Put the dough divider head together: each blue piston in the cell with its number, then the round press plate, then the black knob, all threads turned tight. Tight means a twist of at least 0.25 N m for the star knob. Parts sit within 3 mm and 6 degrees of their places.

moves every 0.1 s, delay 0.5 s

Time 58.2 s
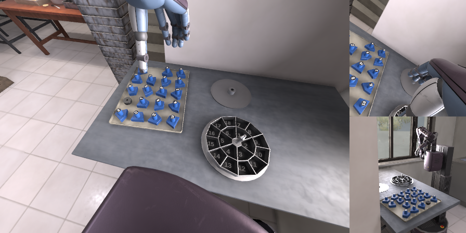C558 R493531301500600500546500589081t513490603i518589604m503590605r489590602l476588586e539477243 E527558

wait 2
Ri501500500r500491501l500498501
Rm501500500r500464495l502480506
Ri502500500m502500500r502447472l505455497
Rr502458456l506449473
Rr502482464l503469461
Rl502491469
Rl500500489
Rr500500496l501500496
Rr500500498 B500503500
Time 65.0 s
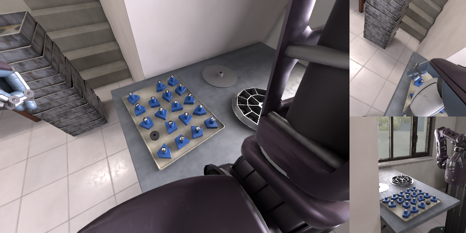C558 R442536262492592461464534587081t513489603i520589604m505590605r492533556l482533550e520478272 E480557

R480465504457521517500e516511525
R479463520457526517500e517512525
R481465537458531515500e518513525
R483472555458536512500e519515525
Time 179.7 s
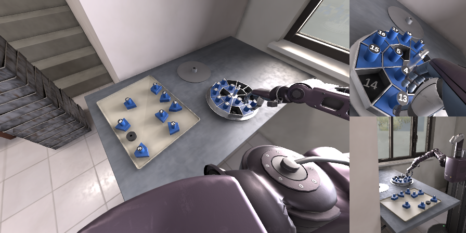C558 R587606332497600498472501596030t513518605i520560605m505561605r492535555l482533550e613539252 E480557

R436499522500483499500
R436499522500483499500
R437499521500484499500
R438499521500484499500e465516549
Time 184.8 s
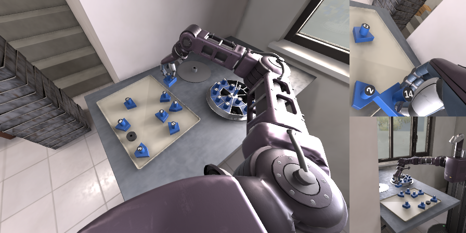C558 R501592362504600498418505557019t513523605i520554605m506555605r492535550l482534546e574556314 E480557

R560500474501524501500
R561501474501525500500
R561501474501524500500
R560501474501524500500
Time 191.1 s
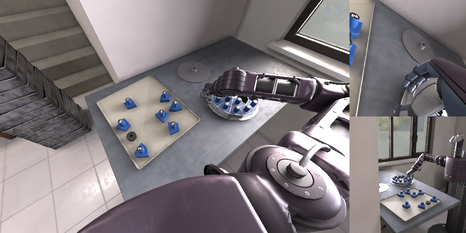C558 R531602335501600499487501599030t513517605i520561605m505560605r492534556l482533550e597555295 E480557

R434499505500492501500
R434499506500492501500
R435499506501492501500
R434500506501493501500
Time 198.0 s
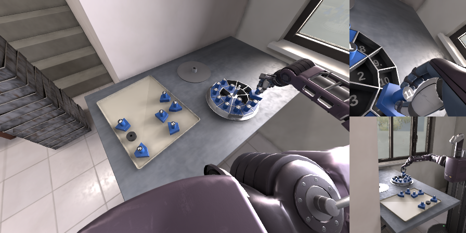C558 R607604351500600500537500593018t513524605i520555605m506555605r491535550l482534545e612556263 E480557

R499510500
R499512500
R499513500
R499512500
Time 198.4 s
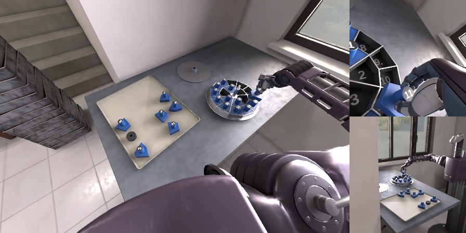C558 R607606351500600500537500593018t513524605i520555605m506555605r491535550l482534545e612556263 E480557

R499508499
R499504500i500498500m500498500
hold
hold
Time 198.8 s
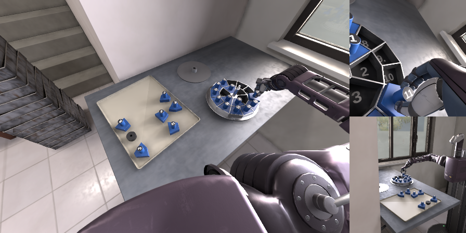C558 R607611351500600500537500593018t513524605i520555605m506555605r491535550l482534545e612556263 E480557

hold
Rt500503499i500499499m500498499
Rt500499500i499500500m500500499
Rt500498500i500502500m500502500
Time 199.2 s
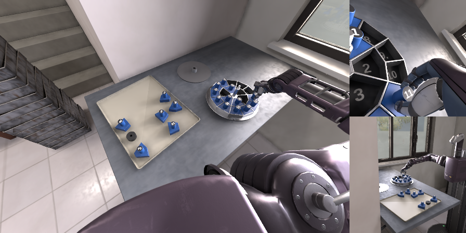C558 R607613351500600500537500593019t513524605i520555605m506555605r491535550l482534545e612555264 E480557

Rt500496500i500504500m500505500
Rt500495500i500506500m500506500r500500501l500500501
Ri500503500m500504500r500498503l500499502
Rt500498500m500501500l500499503
Rr500499503l500499503
Rl501499502
Rr500500502l501500502
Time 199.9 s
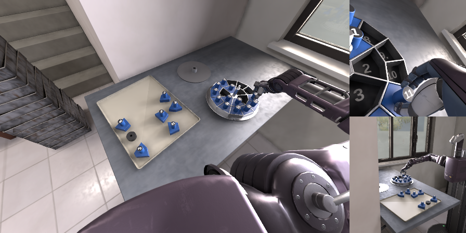C558 R607613351500600500537500593027t513519605i520559605m506560605r492535550l482534545e612555264 E480557

R499494499
R499485499r500500501l500500501
R498473500r500500501
R499461500e500503498
R499457499
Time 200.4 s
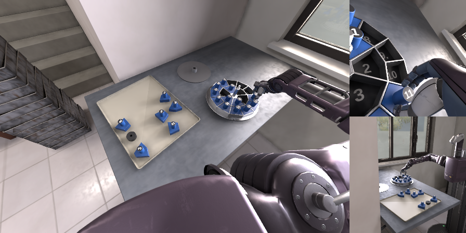C558 R607613351500600500537500593030t513518605i520560605m506561605r492534554l482533549e612555264 E480557

R499462499
R499472500500499500500
R499483501
R499491500
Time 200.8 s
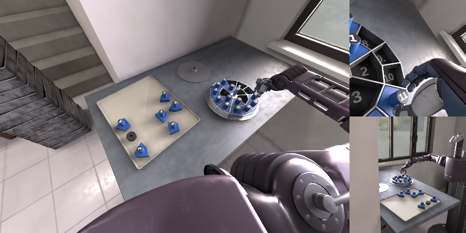C558 R607606351500600500537500593030t513517605i520560605m506561605r492533555l482533550e612556263 E480557

hold
hold
hold
B501497502
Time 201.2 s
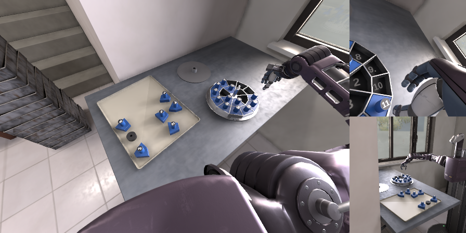C558 R607593351500600500537500593030t513517605i520560605m506561605r492533555l482533550e612556263 E480557

B503487509
B506473518
B509462526
R502503503 B511457530
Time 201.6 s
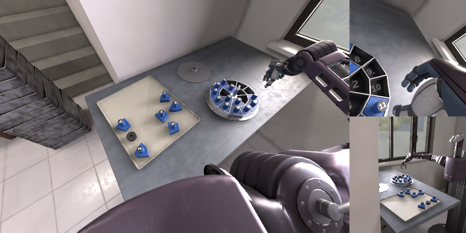C558 R607591351500600500537500593030t513517605i520560605m506561605r492533555l482533550e612556263 E480557

B512456531
B510461526
B507470520
B504484512
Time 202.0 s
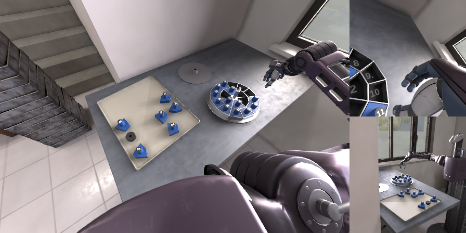C558 R607591351500600500537500593030t513517605i520560605m506561605r492533555l482533550e615556266 E480557

hold
hold
hold
hold
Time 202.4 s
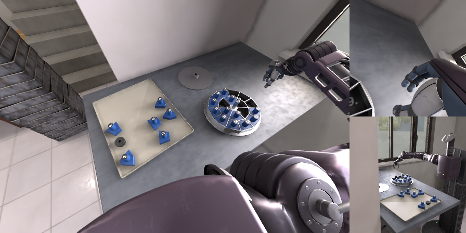C558 R606592350500600500537500593030t513517605i520560605m506561605r492533555l482533550e612556263 E480557

hold
hold
hold
R487499497500498500500
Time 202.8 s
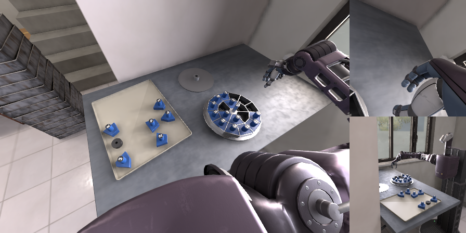C558 R606591351500600500537500593030t513517605i520560605m506561605r492533555l482533550e612556263 E480557

R475500494500494500500
R462500491500484500500
R454500489500475500500
R451499489500468500500
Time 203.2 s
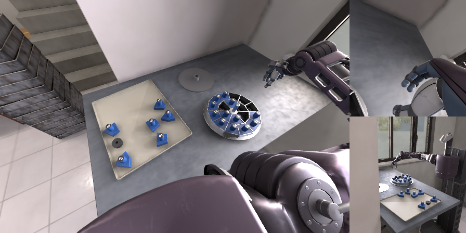C558 R607591351500600500537500593030t513517605i520560605m506561605r492533555l482533550e612556263 E480557

R452499489500465500500e500503499
R453500489500463500500e499502503
R453500489500463501500e498501507
R453500489499463501500
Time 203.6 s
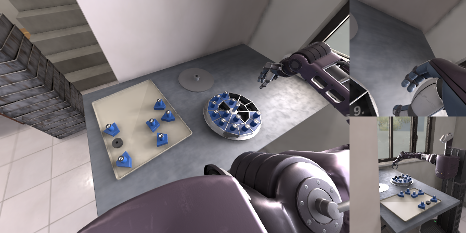C558 R596591348500600500523500597030t513517605i520560605m506561605r492533555l482533550e612556261 E480557

R452499489499463501500
R453500490500463500500
R453500490500463500500
R453499490500463501500
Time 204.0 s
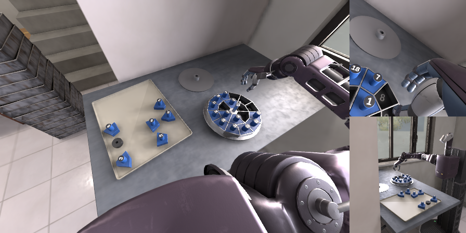C558 R577591344501600500475500597030t513517605i520560605m506561605r492533555l482533550e612556262 E480557

R452499489499463501500
R452500489500463501500
R453500490500464500500
R453500490500464500500
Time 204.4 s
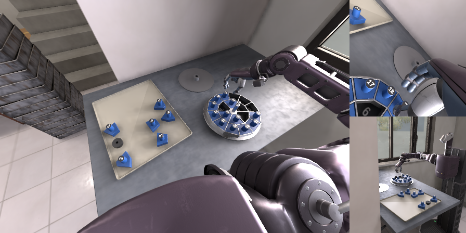C558 R559592340501600500431500572030t513517605i520560605m506561605r492533555l482533550e610553270 E480557

R453500489499464501500
R453500489499463501500e468485541
R453500489500463500500
R454501489500464500500
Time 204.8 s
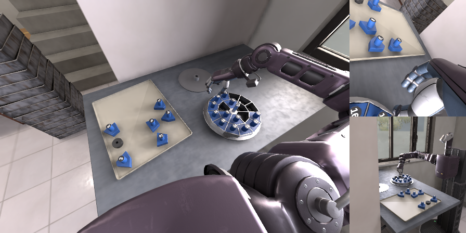C558 R540592335501600500404500529030t513517605i520560605m506561605r492533555l482533550e605548283 E480557

R454504489500465500500
R452512488500466501500
R452520488500469501500
R461529490500479500500e456509524
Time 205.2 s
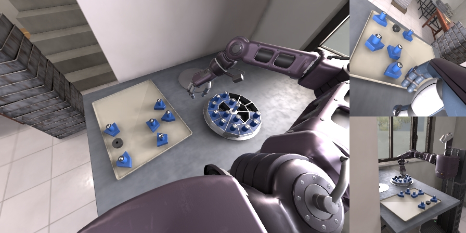C558 R521591331500600500402500478030t513517605i520560605m506561605r492533555l482533550e592541300 E480557

R475532494500491500500
R489526496
R496517497
R499508498501500500500
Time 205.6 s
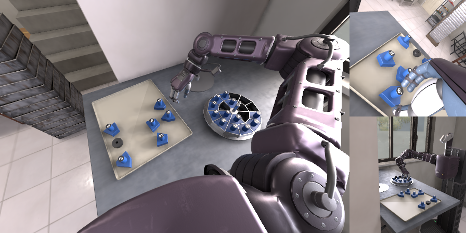C558 R500596326500600500428500431030t513517605i520560605m506561605r492533555l482533550e572542315 E480557

hold
hold
hold
hold
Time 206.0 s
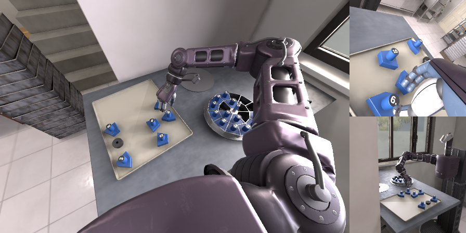C558 R494606325500600500434500425030t513517605i520560605m506561605r492533555l482533550e565546319 E480557

hold
hold
hold
R500499498
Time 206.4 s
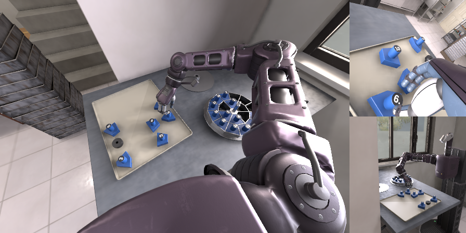C558 R494607325500600500434500425030t513517605i520560605m506561605r492533555l482533550e565546319 E480557

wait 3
R499506500
R498512501
R498516501
R499516500t500506499i500496500m500495500
R500514499
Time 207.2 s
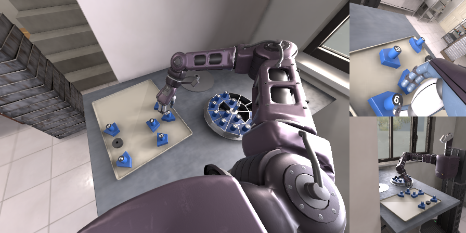C558 R494607325500600500434500425030t513517605i520560605m506561605r492533555l482533550e565546319 E480557

R500510498t500505500i500496500m500495500
R499505498t500503500i500496500m500495500
Rt500501500i500496500m499500500
Rt500499500i499500500m500499500
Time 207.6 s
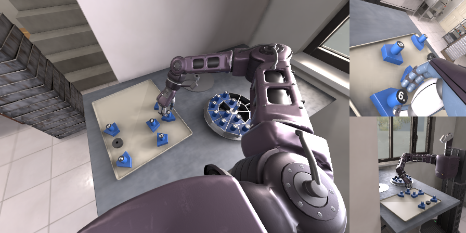C558 R494614325500600500434500425025t513520604i520558605m506558605r492533555l482533550e564550319 E480557

Rt500505499i499500500m500498499r500500499l500500499
Rr500500498l500500498
R500494499i500498499r500500497
R500483499l501500498
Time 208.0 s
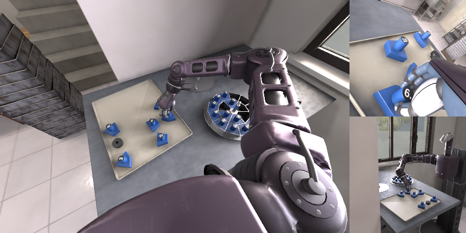C558 R493616325500600500434500425021t513522604i520555605m505555605r492533555l482533550e563551319 E480557

R505468500500502500500r500501498e509481496
R514455502500505500500i500498500l500501498e520475491
R524456503500513500500e532477484
R532470504500524500500t500505499m500497499r500501499
R536484505500532500500t500506499i500497499r500501499
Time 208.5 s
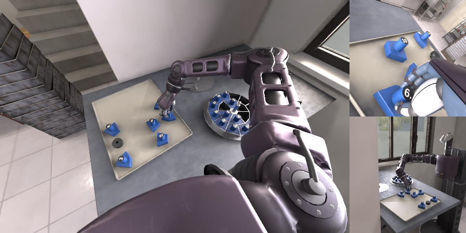C558 R494612325500600500434500425019t513523604i520555605m505555605r492533552l482533548e564550319 E480557

R537493505500536500500r500500499l500500499
R536496505500536500500m500496499r500500499
R536498505500536500500t501506499
R536499504500536500500
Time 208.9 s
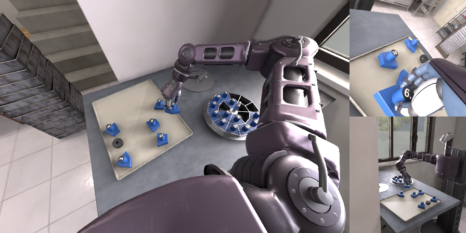C558 R502598326500600500422500438019t513523604i520555605m505555605r492535551l482534546e576542313 E480557

R536500505500536500500
R536500505500536500500
R536499505500536499500
R536499505499536499500
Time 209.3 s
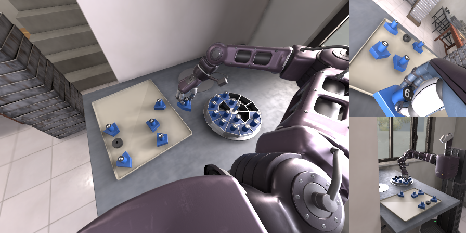C558 R517596329500600500401500483019t513523605i520555605m506554605r492535550l482534545e594543299 E480557

R536499505500536500500
R536499505500536500500
R536499505500536500500e509514470
R536500506500536499500
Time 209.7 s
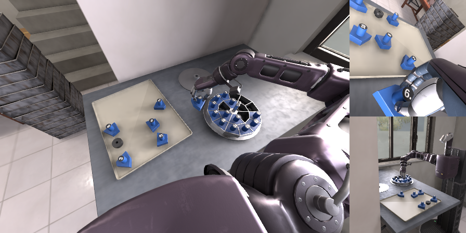C558 R534596331500600500408500539019t513523605i520555605m506554605r492535550l482534545e605548283 E480557

R536502506500536499500
R534508505500530499500
R530518505500520500500
R520521503500510500500
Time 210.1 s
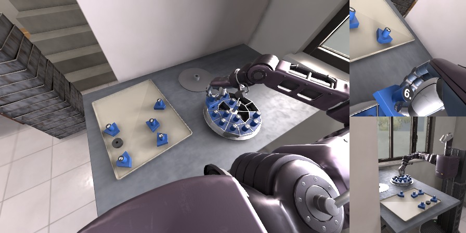C558 R547596333500600500433500575019t513523605i520555605m506554605r492535550l482534545e610553270 E480557

R509518502
R501511500
hold
hold
